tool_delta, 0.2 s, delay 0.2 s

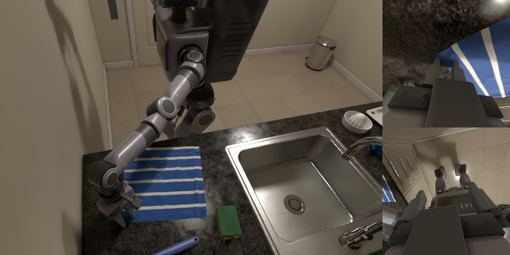R -288 402 986, 0 100 0, -29 0 96, 94. L -151 751 283, 19 97 -17, 63 1 78, 28. Camera 1677, 5 74 67, 100 -7 0

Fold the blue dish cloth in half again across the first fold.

R501499500500500500500 L500501504500500500493
